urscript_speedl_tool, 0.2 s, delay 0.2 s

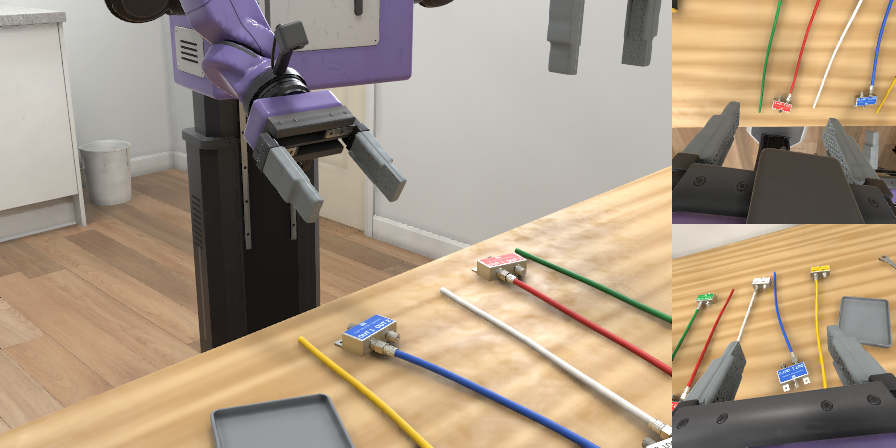R 14 213 695, 53 50 -68, -79 0 -61, 90. L 259 97 768, 0 100 0, -85 0 -52, 94. Camera 362, 0 33 94, 100 1 0

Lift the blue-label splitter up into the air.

speedl(in_tool([-0.113, 0.001, 0.096, 0.20, 0.00, -0.11]), a=5) # right
rq_move(76) # right
speedl(in_tool([0.000, 0.000, 0.000, 0.00, 0.00, 0.00]), a=5) # left
rq_move(0) # left
